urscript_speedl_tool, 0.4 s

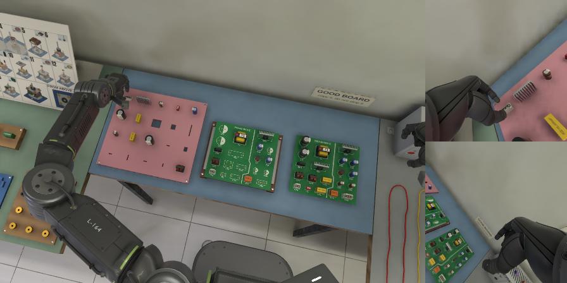R 398 652 206, 0 100 0, -4 0 100, 29, tips 13 10 104, 12 68 105, 6 37 63, -8 34 56, -18 32 50. L -277 958 485, 1 100 -1, -22 -1 -98, 9, tips 13 -24 105, 13 -55 106, 5 -36 62, -8 -34 56, -18 -33 50. Base. Camera 1009, 0 95 32, 100 0 0

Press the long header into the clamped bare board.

speedl(in_tool([0.000, 0.000, 0.000, 0.00, 0.00, 0.00]), a=5) # right
rq_move(162) # right
set_thumb([0.000, 0.000, 0.000]) # right
set_index([0.000, 0.000, 0.000]) # right
set_middle([0.000, 0.000, 0.000]) # right
set_ring([0.000, 0.000, 0.000]) # right
set_little([0.000, 0.000, 0.000]) # right
speedl(in_tool([-0.001, -0.001, 0.006, 0.01, -0.01, 0.00]), a=5) # left
rq_move(227) # left
set_thumb([0.000, 0.000, 0.000]) # left
set_index([0.000, 0.000, 0.000]) # left
set_middle([0.000, 0.000, 0.000]) # left
set_ring([0.000, 0.000, 0.000]) # left
set_little([0.000, 0.000, 0.000]) # left
set_base([0.000, 0.000, 0.000])
